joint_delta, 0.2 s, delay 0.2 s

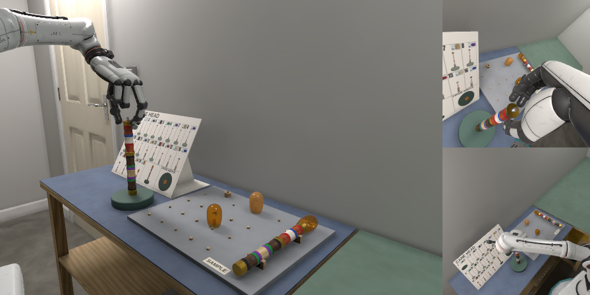R joints -46 13 72 -81 125 50, 517 285 285, -1 -1 -100, 60 -80 0, 40, tips 22 37 177, 34 98 178, 9 97 178, -14 59 82, -31 58 75. Torso joints 328. Base. Camera 220 -689 429, 54 80 -24, 83 -56 0

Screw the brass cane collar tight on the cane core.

R531360667715143380502t500499500i501501500m500500500r500498511l501497507 B500500500
